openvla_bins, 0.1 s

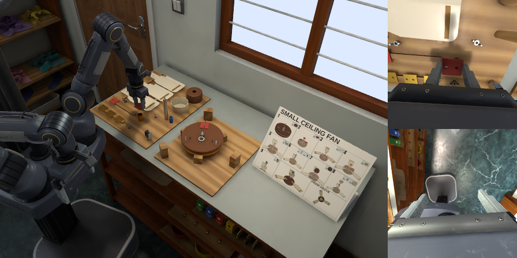R -339 160 992, 1 72 69, -39 64 -66, 110. L -277 -125 1730, 0 72 70, 76 45 -47, 43. Base. Camera 1201, -1 -72 -69

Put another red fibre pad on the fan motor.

128 128 128 128 128 128 255 145 134 118 128 128 128 76 128 128 128
